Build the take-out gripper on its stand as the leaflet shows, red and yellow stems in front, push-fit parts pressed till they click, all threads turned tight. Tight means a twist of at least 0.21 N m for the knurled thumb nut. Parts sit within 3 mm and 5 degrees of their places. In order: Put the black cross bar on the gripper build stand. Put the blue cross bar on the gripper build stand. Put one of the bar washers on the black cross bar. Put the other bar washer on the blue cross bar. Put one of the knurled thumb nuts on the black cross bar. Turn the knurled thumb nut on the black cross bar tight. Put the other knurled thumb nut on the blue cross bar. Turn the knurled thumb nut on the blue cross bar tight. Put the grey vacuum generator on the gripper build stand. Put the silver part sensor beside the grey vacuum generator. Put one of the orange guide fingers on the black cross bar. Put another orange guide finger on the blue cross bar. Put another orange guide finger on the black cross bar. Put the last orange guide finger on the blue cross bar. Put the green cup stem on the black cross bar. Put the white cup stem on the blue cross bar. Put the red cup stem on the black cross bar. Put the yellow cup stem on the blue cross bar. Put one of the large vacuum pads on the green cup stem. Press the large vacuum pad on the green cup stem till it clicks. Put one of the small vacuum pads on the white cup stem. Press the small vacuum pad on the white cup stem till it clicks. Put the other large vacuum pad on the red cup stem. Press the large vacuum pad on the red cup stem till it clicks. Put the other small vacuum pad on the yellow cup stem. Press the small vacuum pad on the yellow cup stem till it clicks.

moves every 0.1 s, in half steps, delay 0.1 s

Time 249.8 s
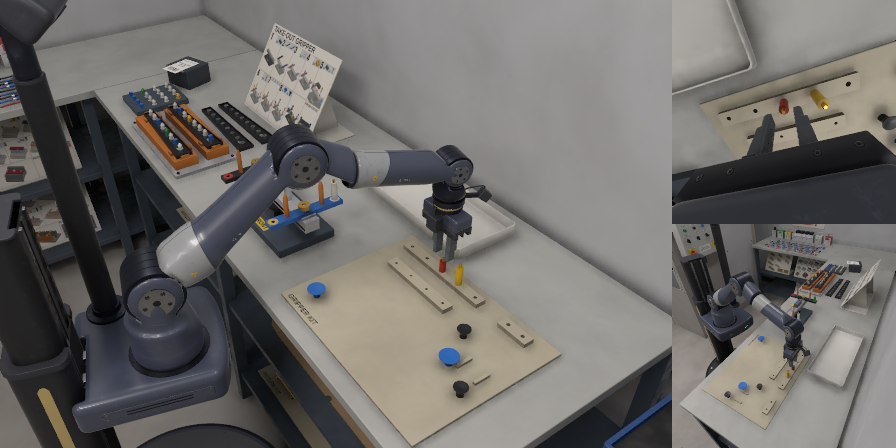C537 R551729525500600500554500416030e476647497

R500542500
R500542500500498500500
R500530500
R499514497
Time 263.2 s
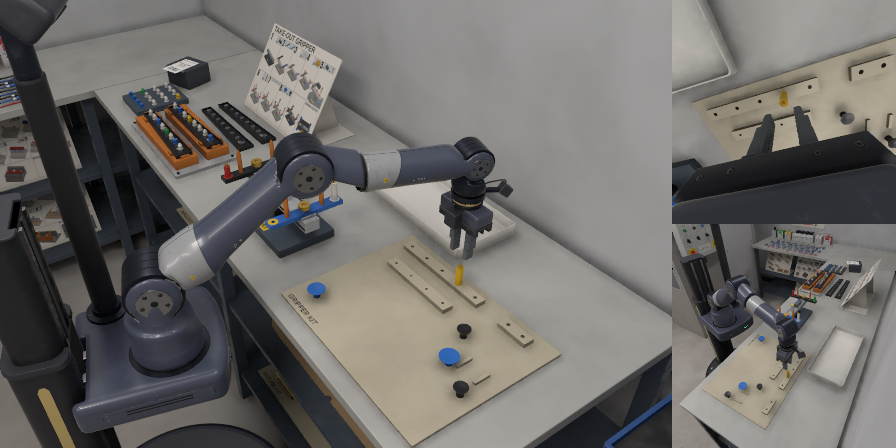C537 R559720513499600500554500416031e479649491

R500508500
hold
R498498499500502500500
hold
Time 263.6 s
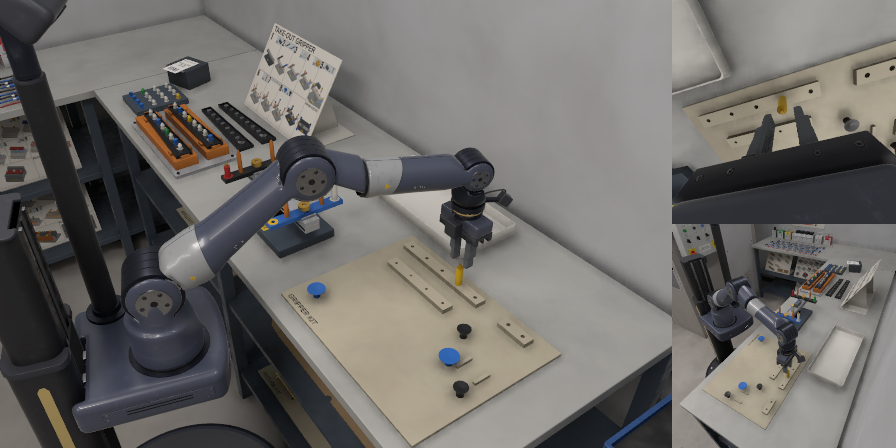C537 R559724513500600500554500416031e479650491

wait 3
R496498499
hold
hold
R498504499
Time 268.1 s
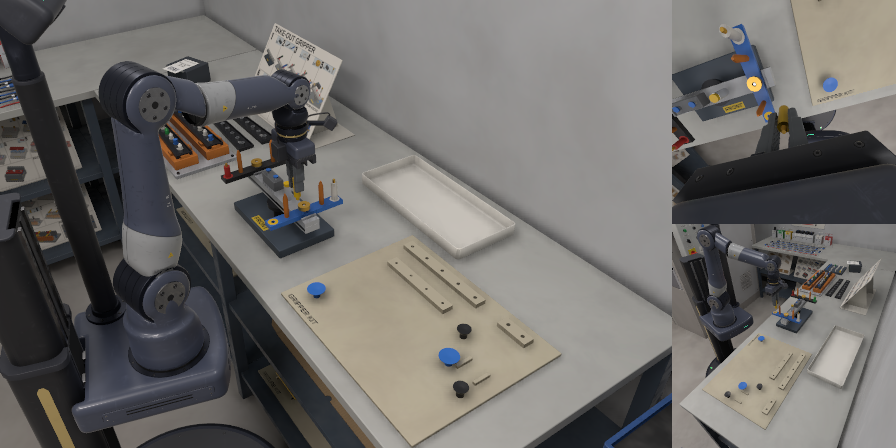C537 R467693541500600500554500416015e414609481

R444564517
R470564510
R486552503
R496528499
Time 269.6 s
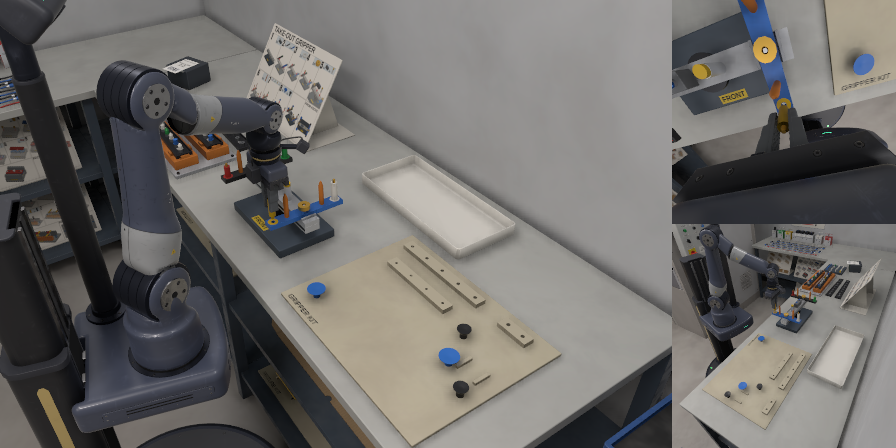C537 R454709545499600500555500416015e414609484

R500504500
R501508498
R501510498
R501510498
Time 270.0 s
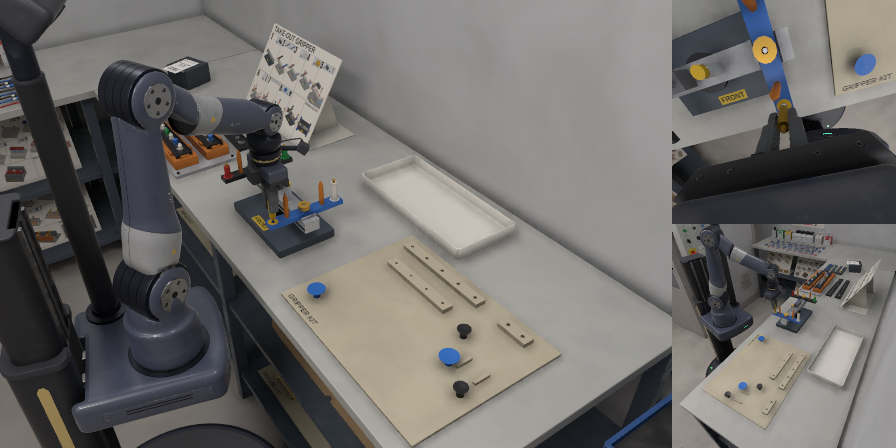C537 R454710545499600500555500416015e414609484

R499510497498502499500
R499510497
R500510500
R500510500
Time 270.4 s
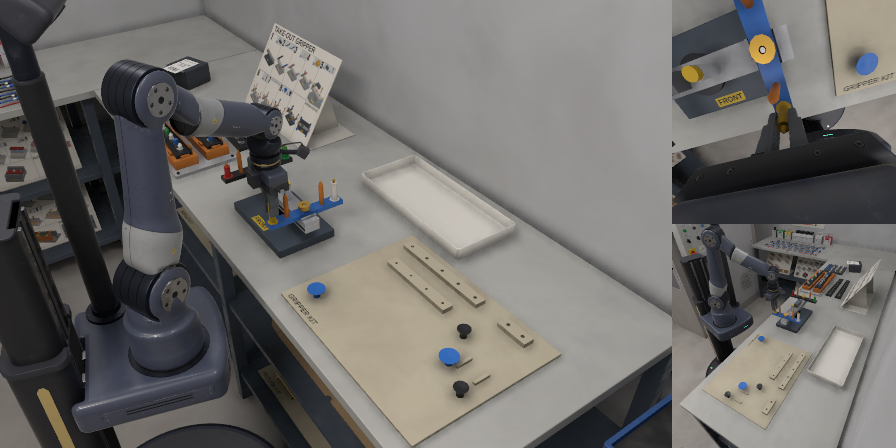C537 R454712545500600499554499416015e415609486

R501510498
R501512498
R501516498
R501522498
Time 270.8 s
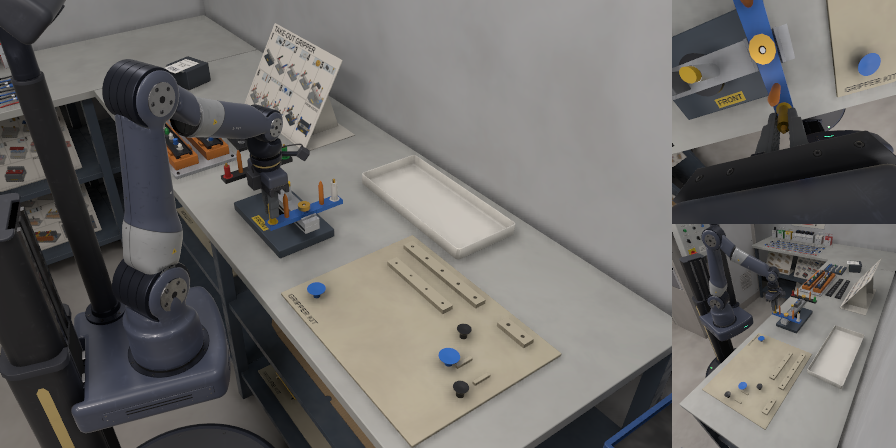C537 R454713545500600499554500416015e415609486

R500498500
hold
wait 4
R501496498
R501494498
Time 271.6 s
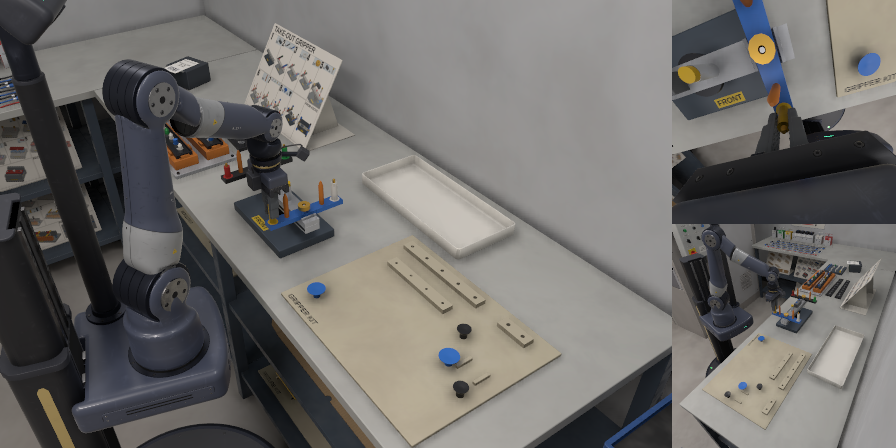C537 R454713545500600499554499416015e415609486

R501492498
hold
hold
R501498498
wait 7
R501500498500500500540
R501500498500500500540
R501500498500500500539
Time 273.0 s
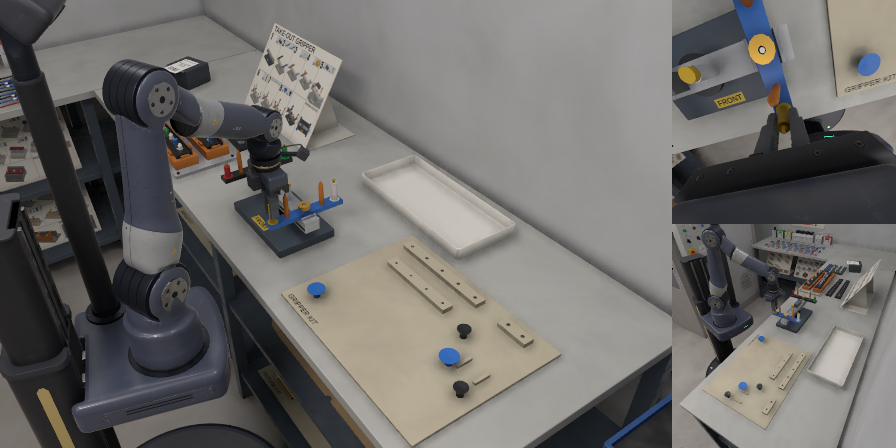C537 R454714545500600499554499416022e415609486

hold
hold
R499498497
hold
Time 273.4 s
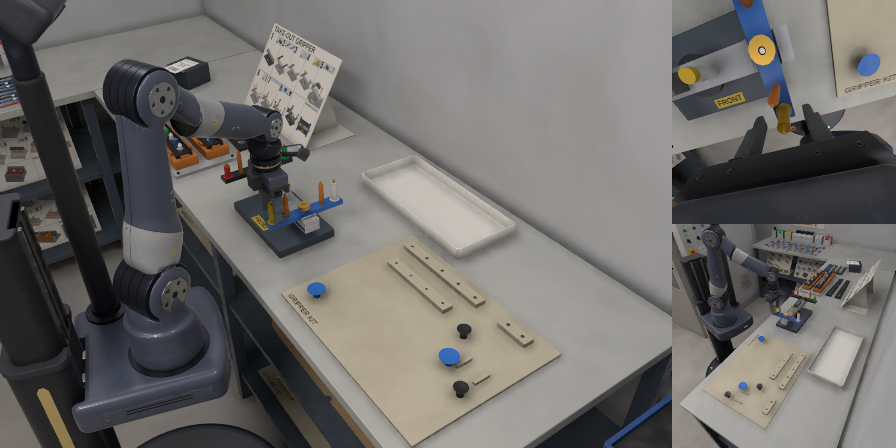C537 R454714545500600499554499416056e415609486

hold
R501494498
R501476498
R499458497
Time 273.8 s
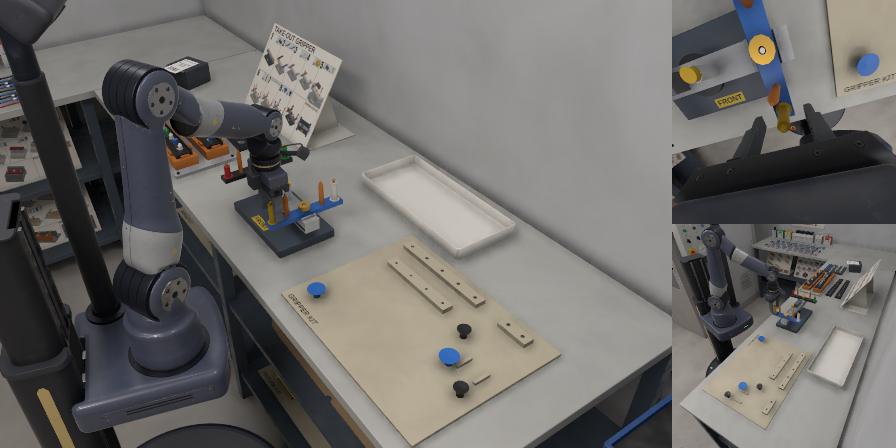C537 R454713545500600499554499416057e415609486

R498454499
R504454495
R521452480
R541454460503502499500
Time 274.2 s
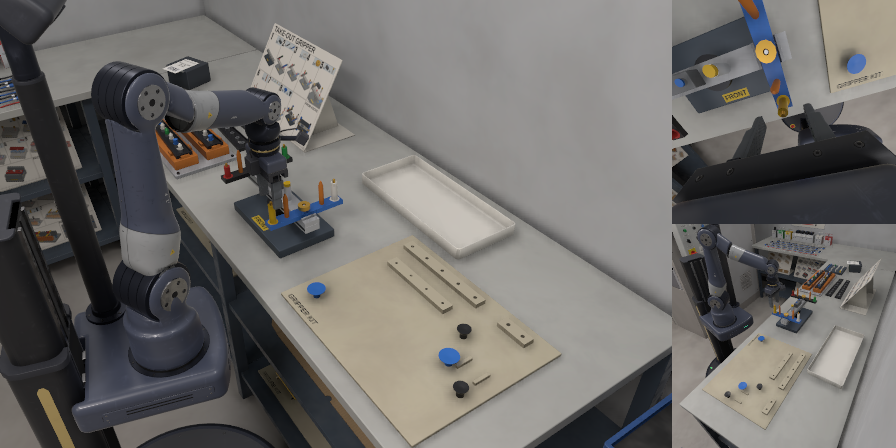C537 R455702544500600499554499416057e412609482

R561476442503504499500
R575502428501506498500
R580518426501508496500
R578526427501508496500
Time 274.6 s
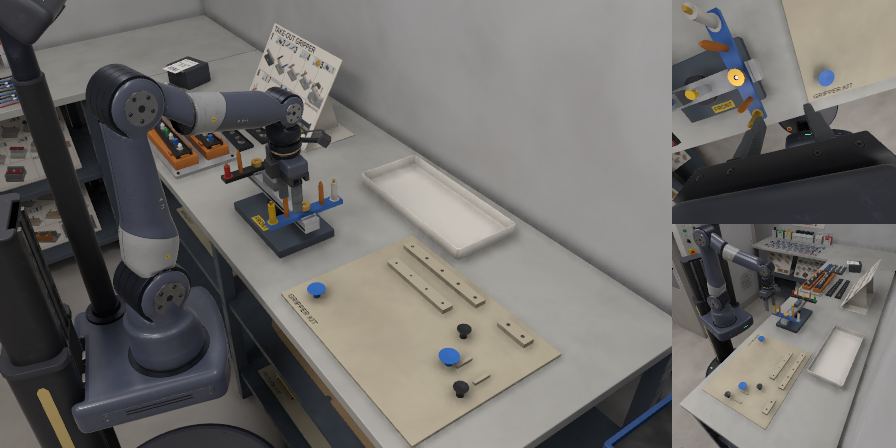C537 R468699531501600501551501414057e412608477

R579532425500508496500
R577534425500508494500
R577534425500510494500
R576532427501510496500
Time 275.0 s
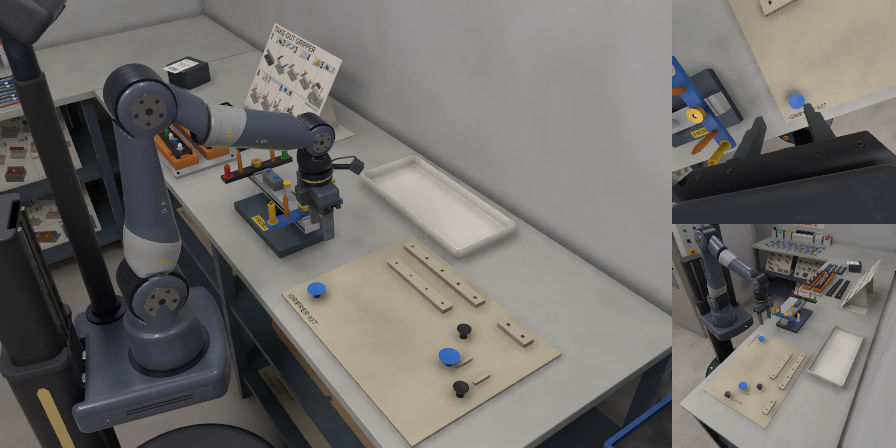C537 R485706516504600503545501411057e417609478

R579534425502510494500
R579536425500510494500
R577534429500510494500
R578534427500510494500
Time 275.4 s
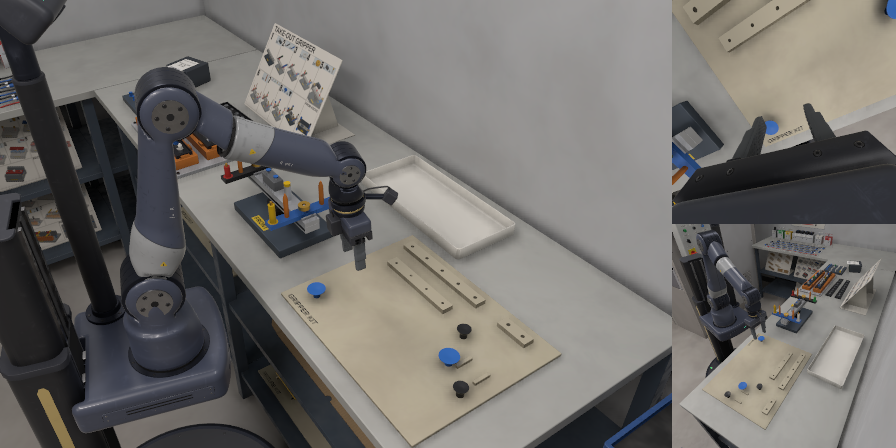C537 R502713500507600504538501408057e428611478

R576532427500510496500
R576534427500510496500
R576534427500508494500
R578534427500508494500
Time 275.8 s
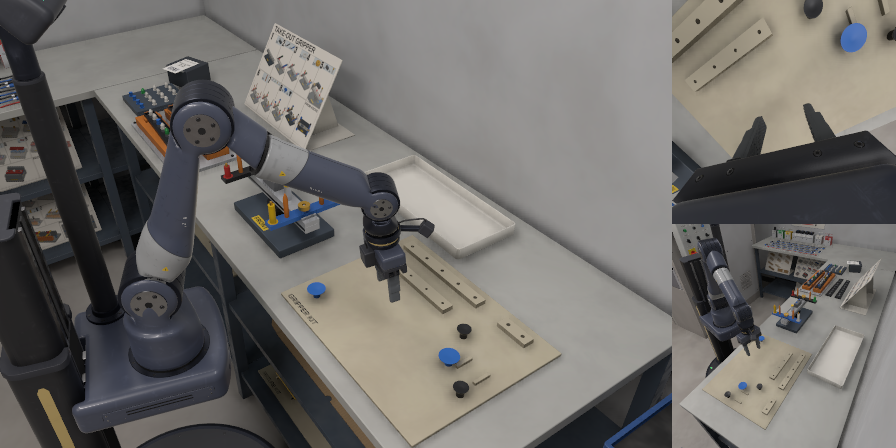C537 R519720484510599504531500405057e442615475

R578534427501508496500
R575536428501508496500
R573538430500508496500
R565538437500506496500
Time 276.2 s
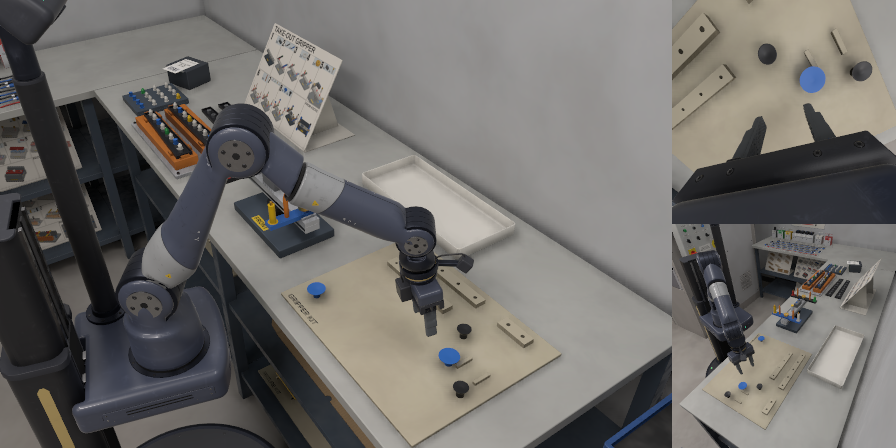C537 R536727468513599504526501403057e456623469

R554540450500504496500
R537534467
R517518483499502497500
R504504495
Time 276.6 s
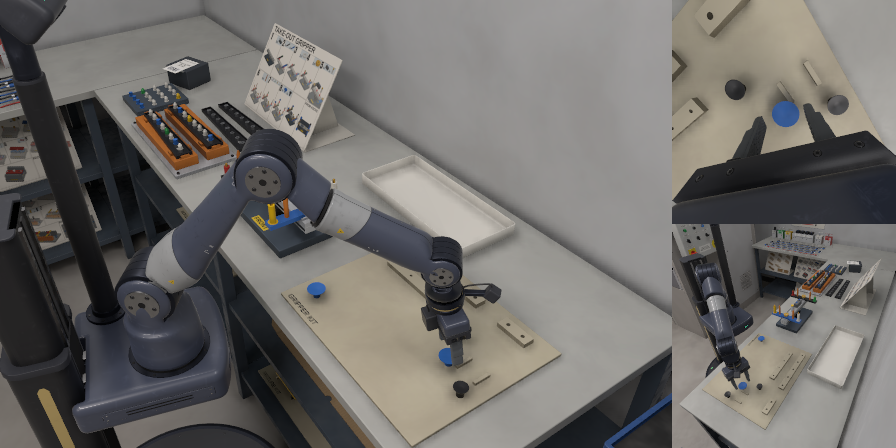C537 R547735459515599504523501403057e467632464

hold
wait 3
R497498501
hold
R497498501
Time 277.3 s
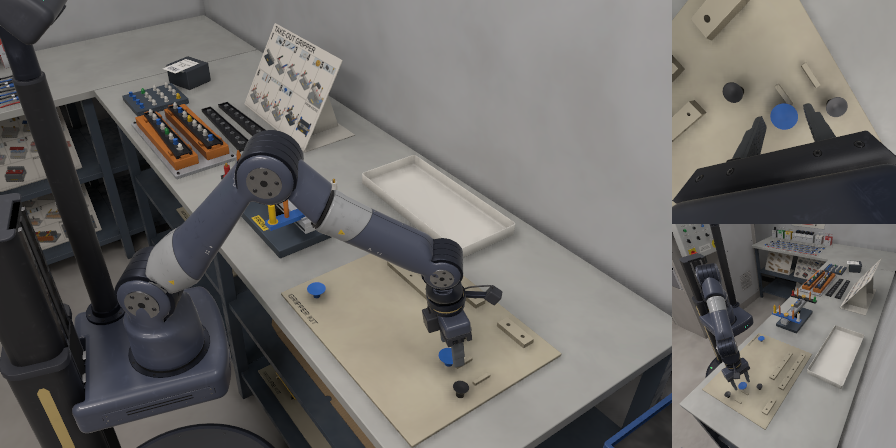C537 R547735459515599504523500403057e467632464

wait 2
R496500499
R494510500
R494522500
R496524500
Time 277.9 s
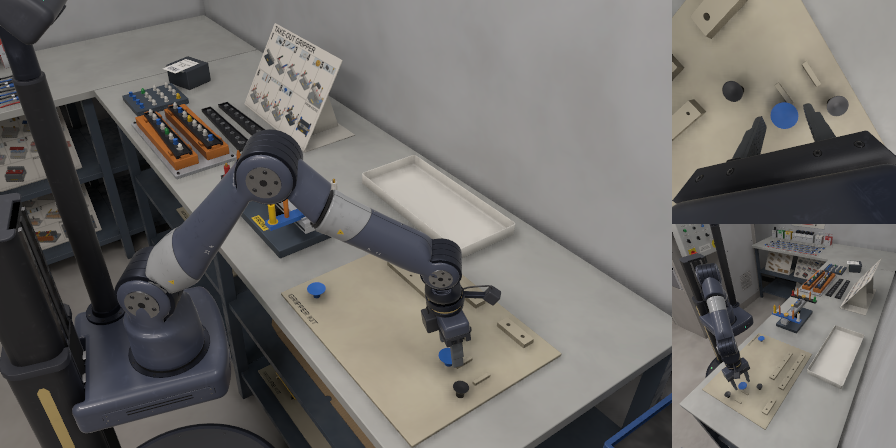C537 R546736459515599504523500403057e467632464

R496518500
R497510501
hold
hold
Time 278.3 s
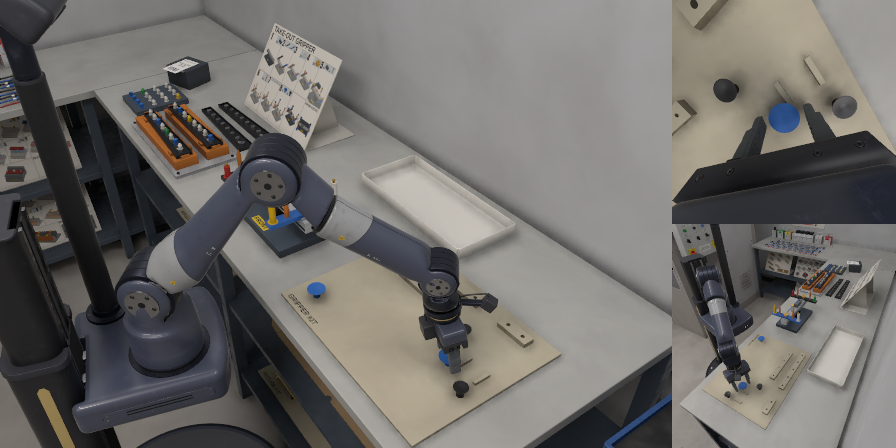C537 R546741459515599504523500403057e469634464

hold
R498498499500500500460
R498498499500500500460
R498498499500502500460
R498498499500502500460
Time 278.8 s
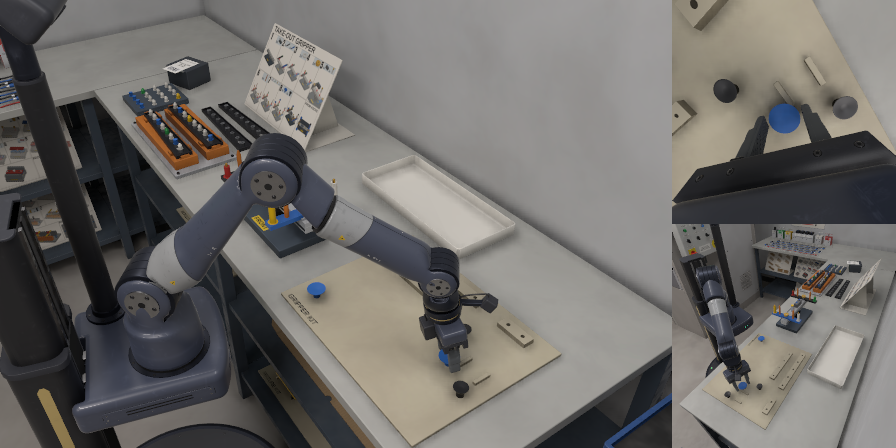C537 R546741459515599504523500403046e469634464

R498500499500500500490
R498500499500500500490
R498492499500500500490
R498482499
R495464507
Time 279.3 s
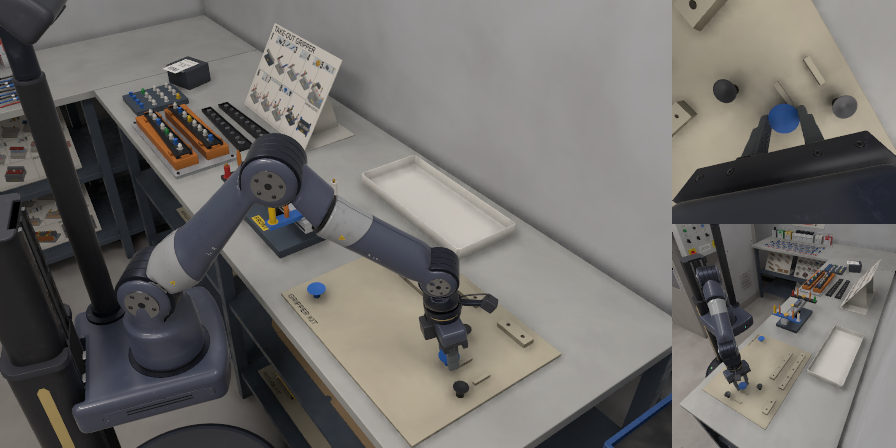C537 R546741459515599504522500402040e469634464

R488446519
R478436541
R465438562
R456446575
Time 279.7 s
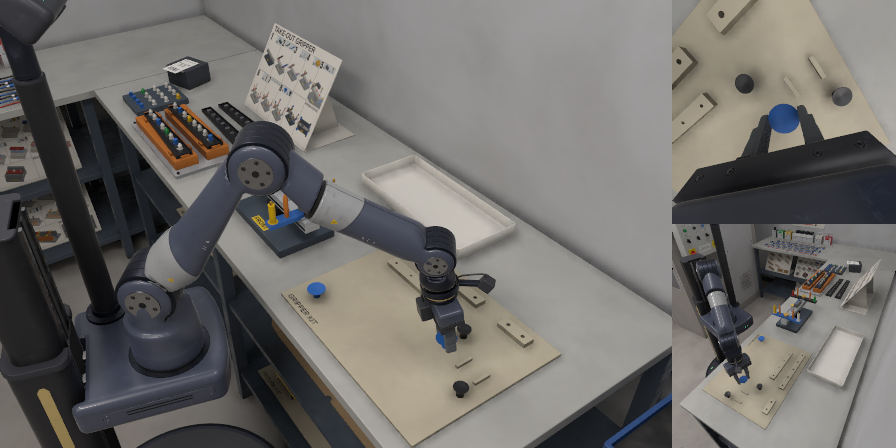C537 R543730464515599503522500402040e463628467

R452454584
R451462586
R451468586
R451468588
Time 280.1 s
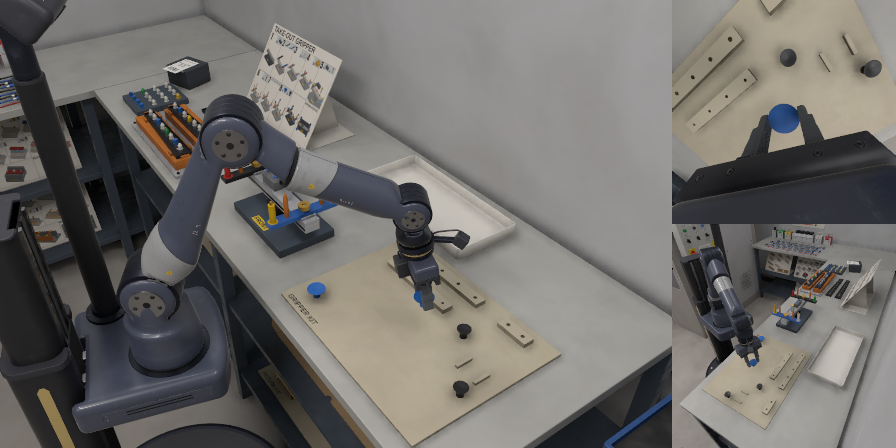C537 R533720482515599503522499402040e451620474

R451468588
R451470588
R450470590
R448470589
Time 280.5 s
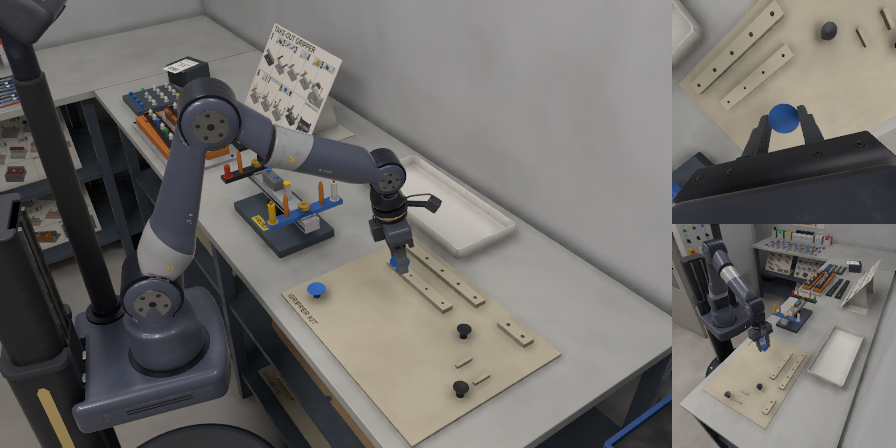C537 R522713501516599503522499402040e442616480

R449470587
R451470588
R450470590
R450470590
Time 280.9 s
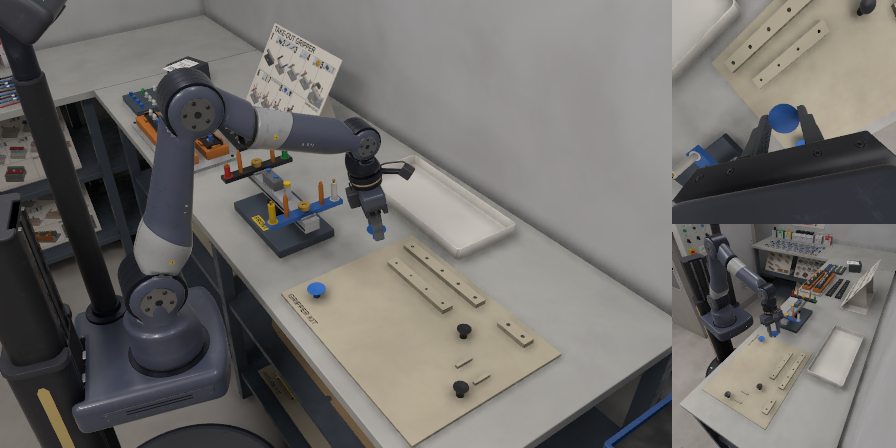C537 R511707521516599503522499402040e434613485

R451470588
R451470588
R449470587
R449470587
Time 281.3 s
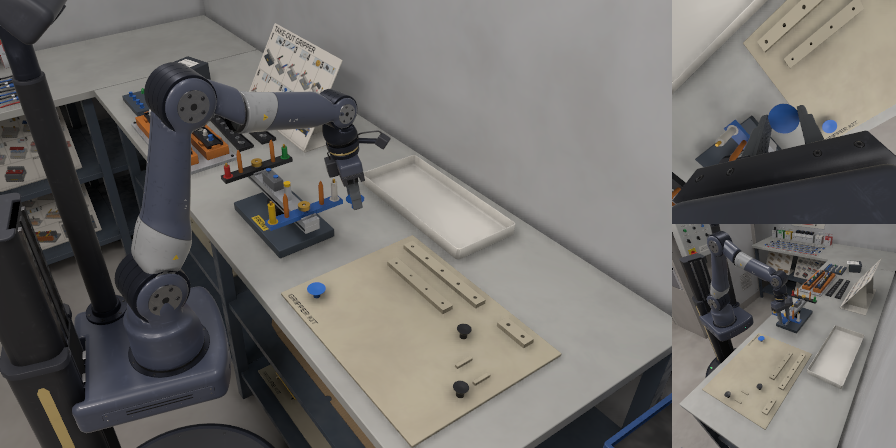C537 R501700541516599503522499402040e430613490

R451470586
R451470588
R451472588
R451472588
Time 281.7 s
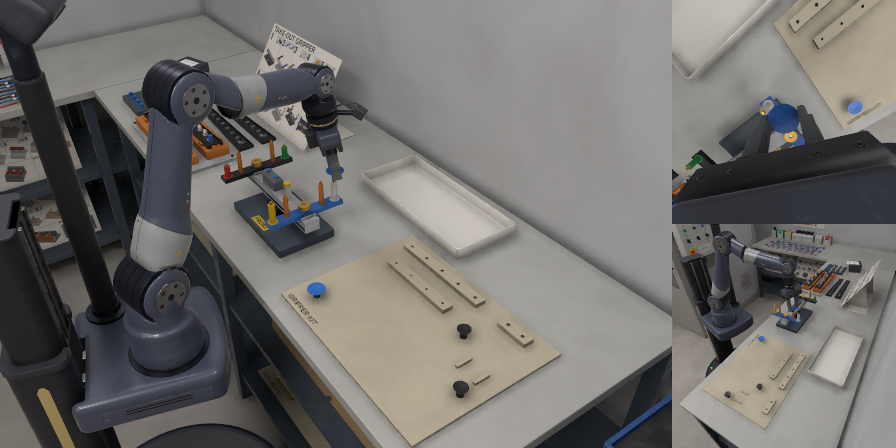C537 R490693560516599503522499402040e428614497

R449470587
R449470587
R452472584
R451470586
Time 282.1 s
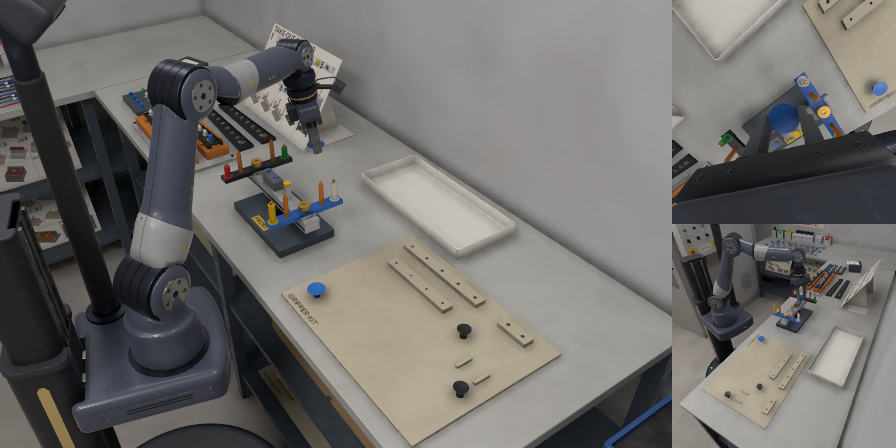C537 R478687580516599503521499402040e427618507

R449472585
R449478585
R448488589
R452510584
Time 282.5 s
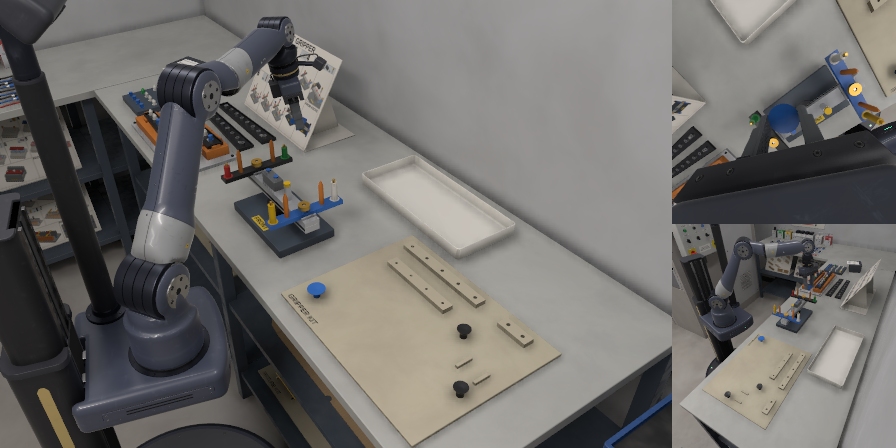C537 R469682598516599503521499402040e426625521

R457538578
R466560560
R477576538
R488576519
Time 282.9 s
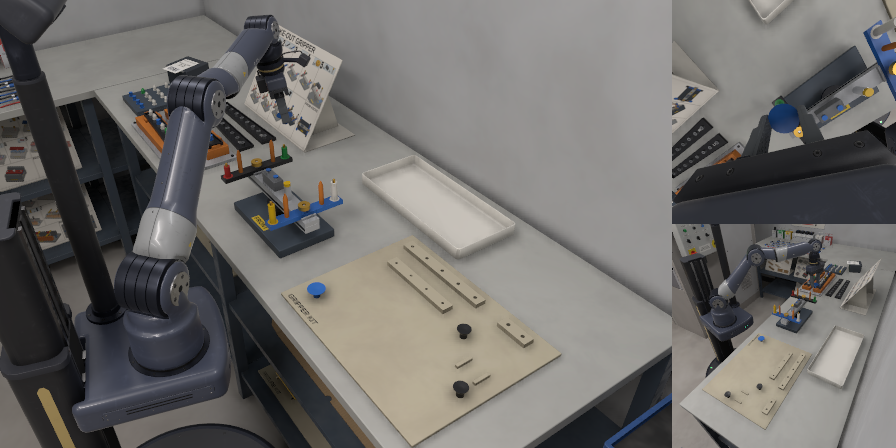C537 R458688617516599503521499402040e425637535

R495564507
R497538501
hold
R499500497
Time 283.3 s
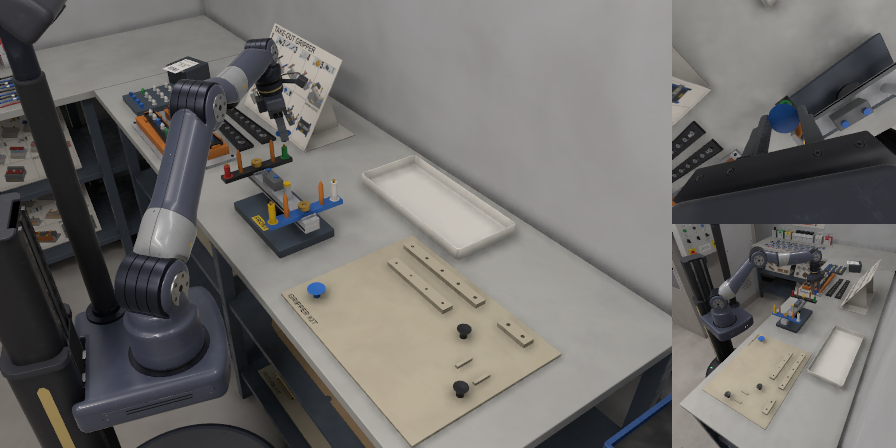C537 R456702621516599503522500402040e424640538

hold
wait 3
R501498496
R502498494
hold
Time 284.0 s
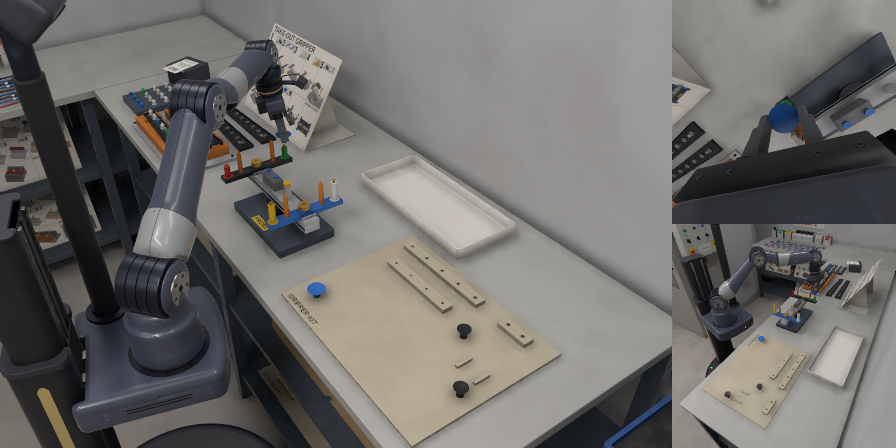C537 R456703620516599503522500402040e424639538

hold
hold
R498502499501498498500
R496508500
R496508499
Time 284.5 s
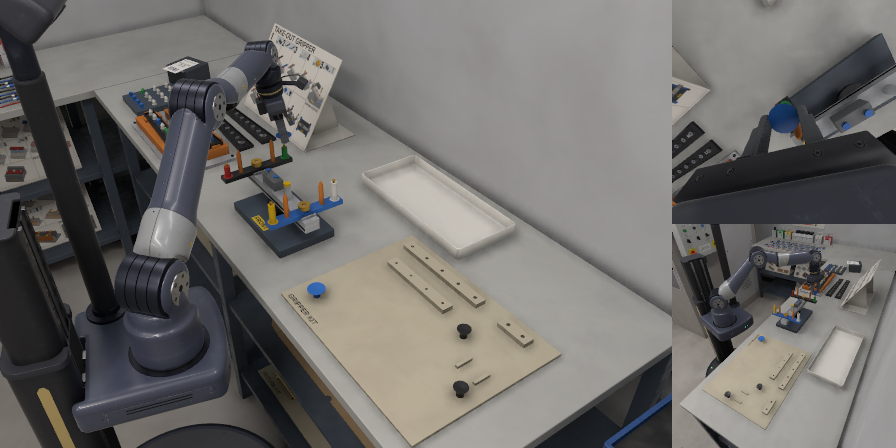C537 R456703620517599504522500403040e424639537

R499508497
R501508498
R499508497
R499506497
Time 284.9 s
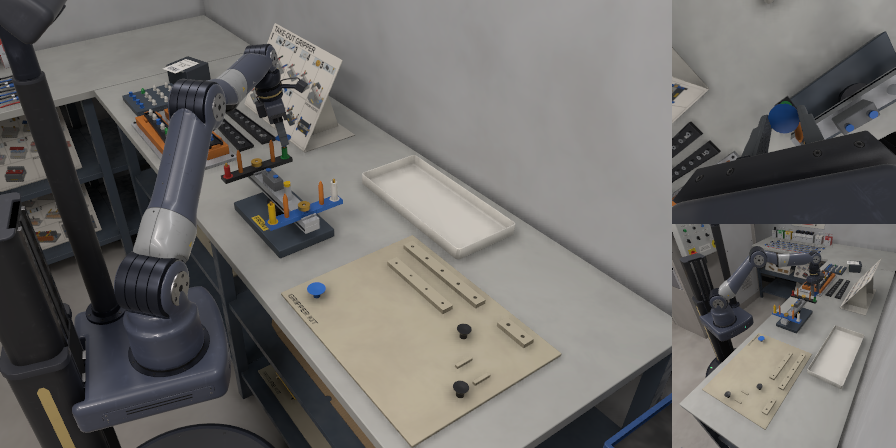C537 R456706621517599504522500403040e424639538

R499504497
hold
hold
hold
R501498498500500500514
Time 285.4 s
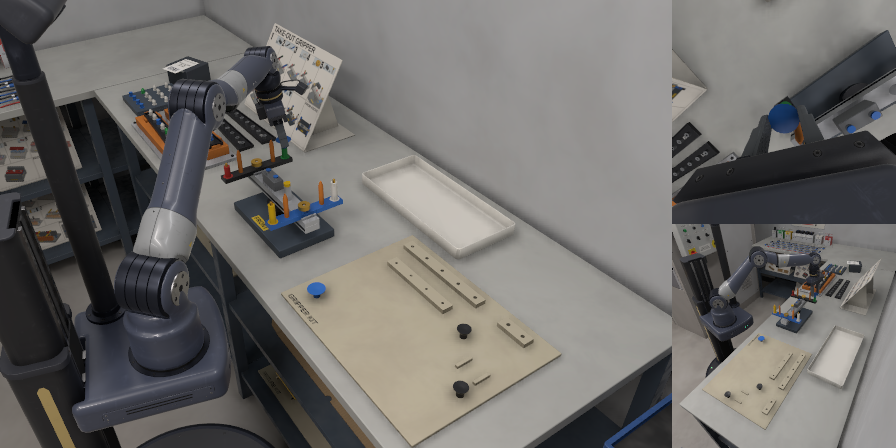C537 R456707620517599504522500403040e424639538

hold
hold
R499498497
R499490497
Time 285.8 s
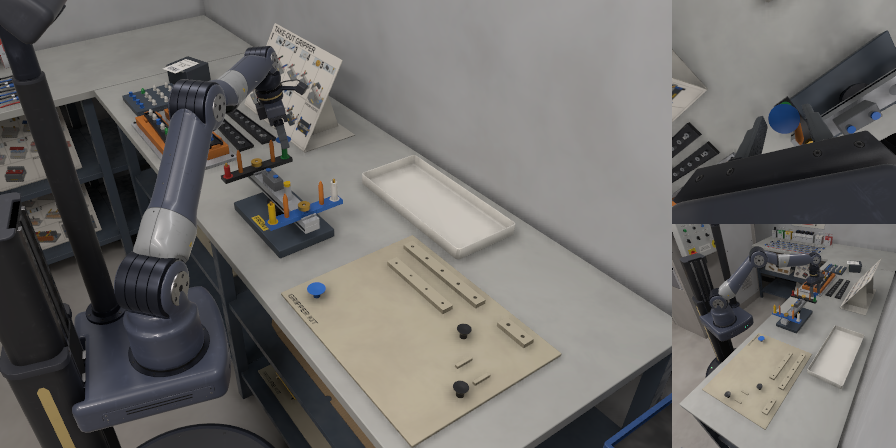C537 R456707621517599503522500403054e424640538

R499476497
R507474483
R521484457
R525498452
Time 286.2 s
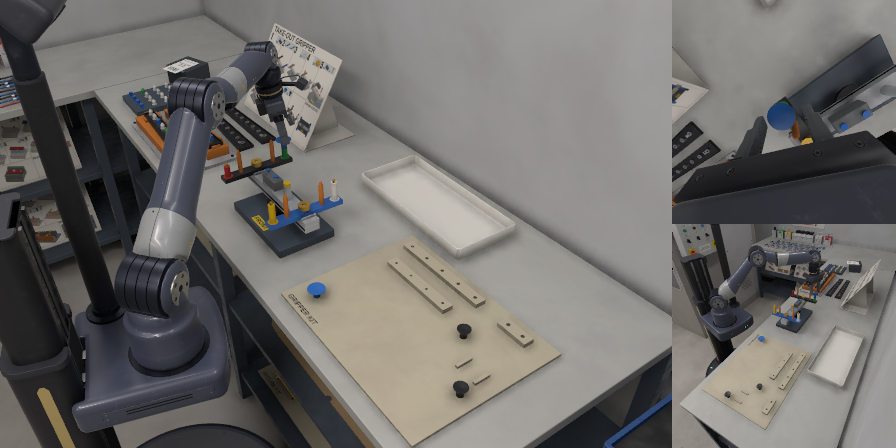C537 R457703618517599504522500403054e424638536

R513510473
R503520493
R498526499
R499528497
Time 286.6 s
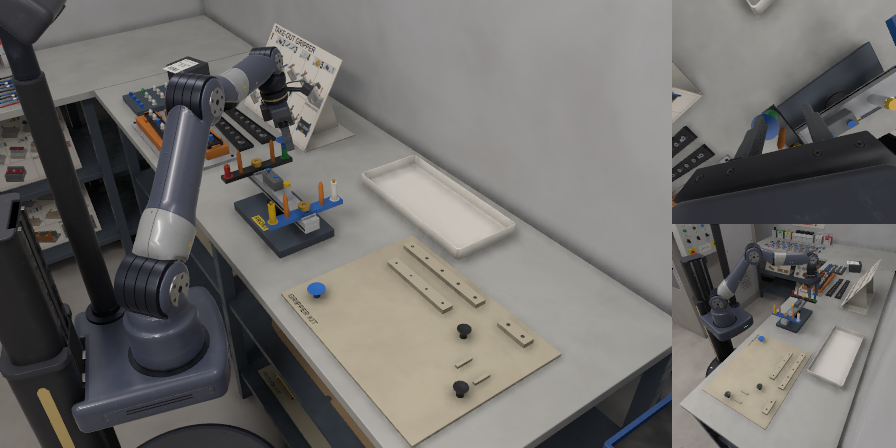C537 R460704613517598504523500403053e425634532

R499528497
R499512497
R499486497
R499474497
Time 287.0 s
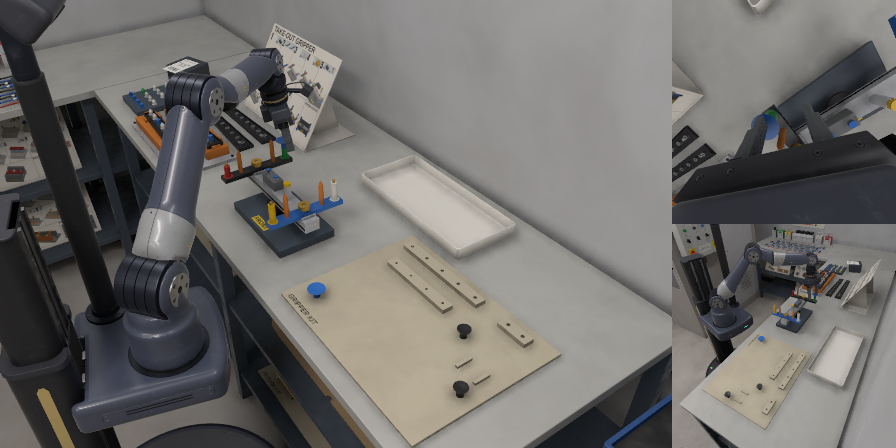C537 R460704613516599505522501403054e425633531

R499478497
hold
hold
R506462490500500500491
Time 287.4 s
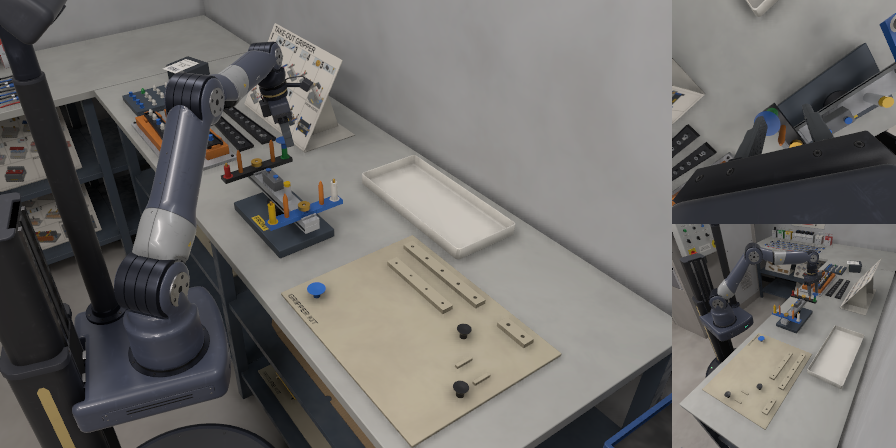C537 R460701613517599504522500403054e425633531

R513428477
R529426453
R545448434
R557472421
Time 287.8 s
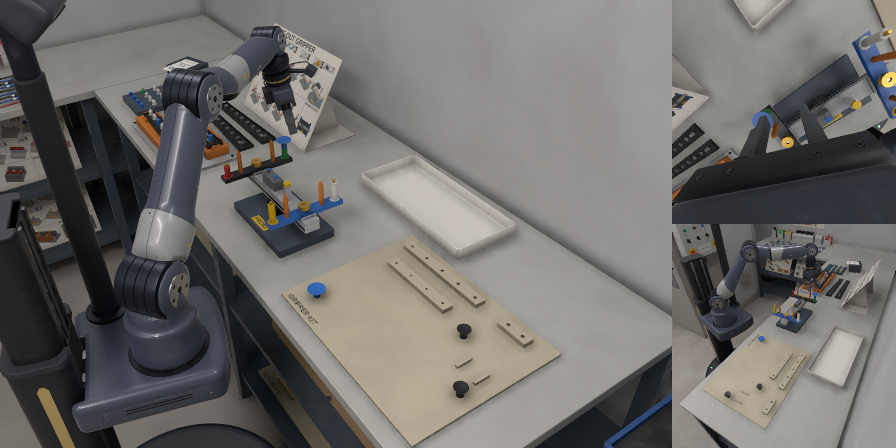C537 R465689606517599504522500403045e425629527

R559494416
R558510413
R557518415
R559522416
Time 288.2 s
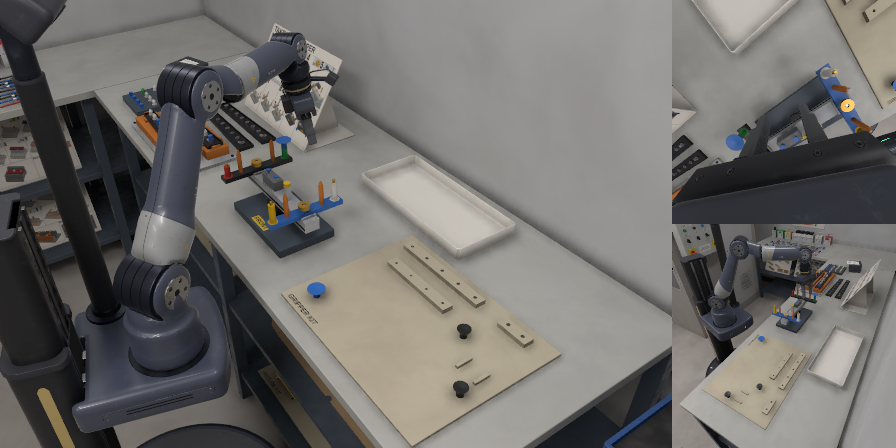C537 R478689588516599504523500403045e428622514

R559522416
R557522415
R557522415
R558522413
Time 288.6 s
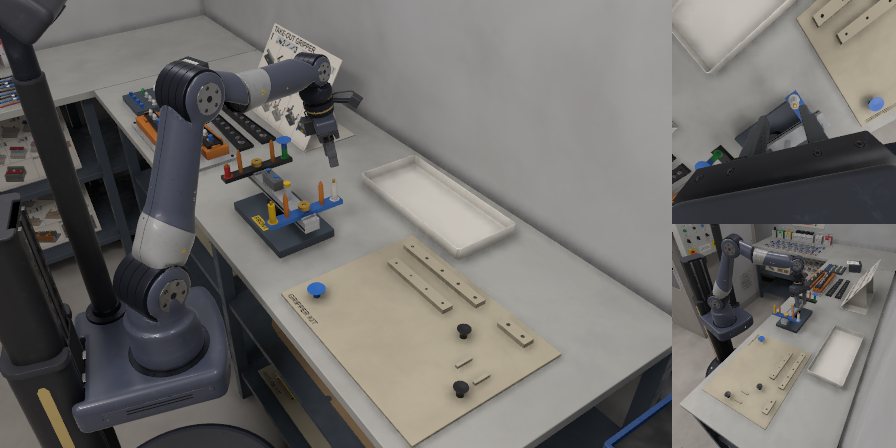C537 R491694570516599504523500403045e430618504

R557522415
R557520415
R559522416
R559522416
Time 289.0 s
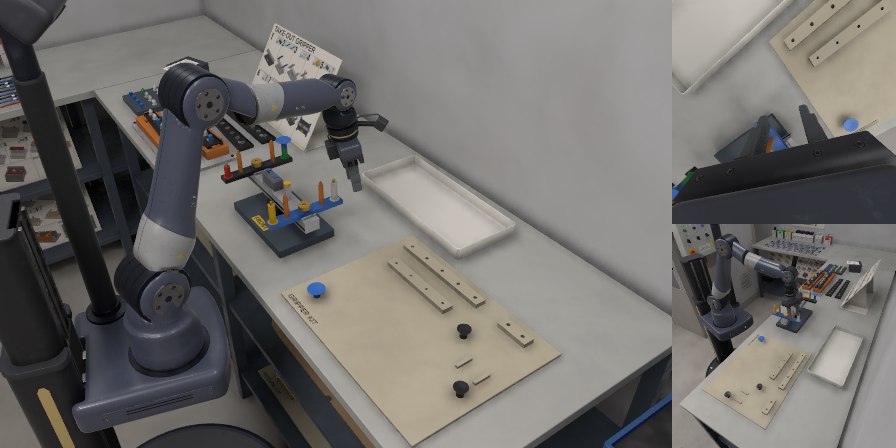C537 R502699554516599504523500403045e434616497

R557524415
R558524413
R557522415
R557522415
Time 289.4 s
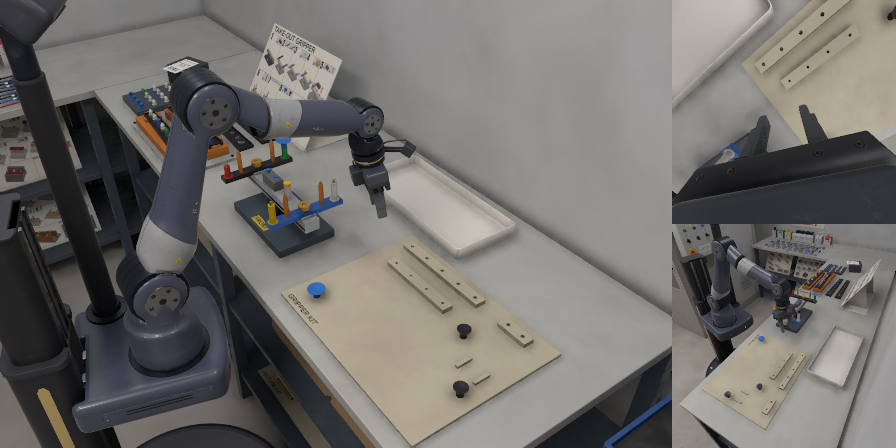C537 R517705533516599504523500403045e439617492

R557522415
R559522416500502500500
R559522414
R558524413
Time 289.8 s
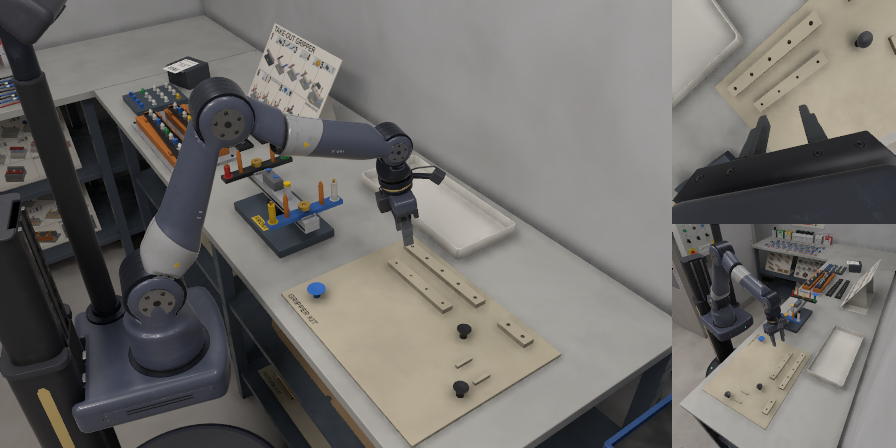C537 R530710515515599504522501402045e447619487

R556524417
R557526415
R556526417
R554534416
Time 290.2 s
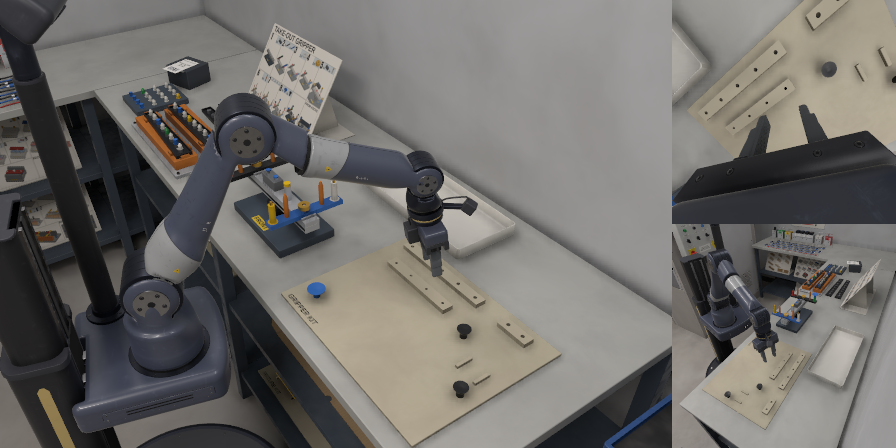C537 R542716496515599504522501402045e456624481

R552542422
R547552430
R538560442498500499500
R523560462
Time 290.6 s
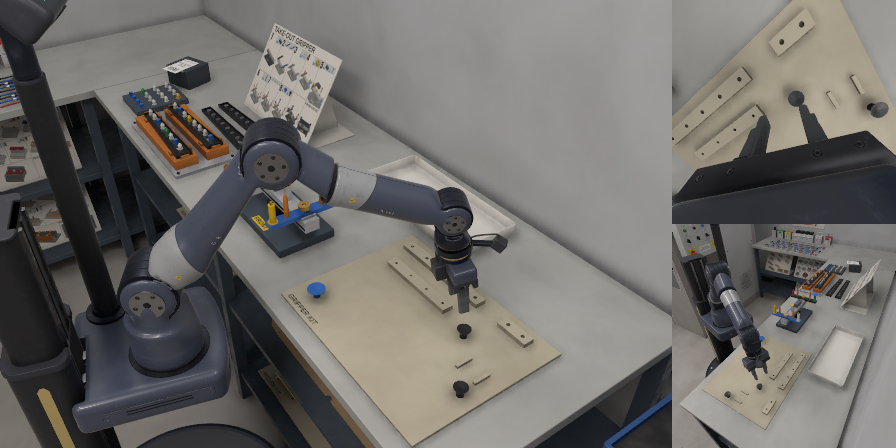C537 R554726480515599504522501402045e467632474

R512552481
R503530493
hold
hold
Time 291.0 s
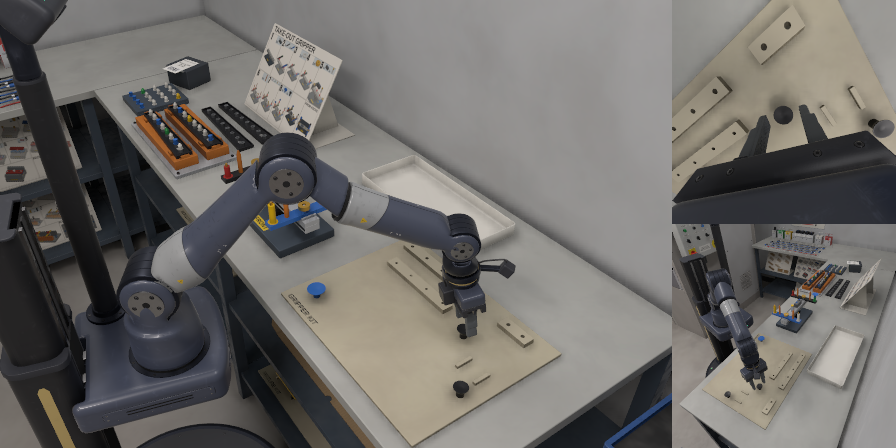C537 R556735476515599503522500402045e473638472

hold
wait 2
R497498501
hold
R497498501
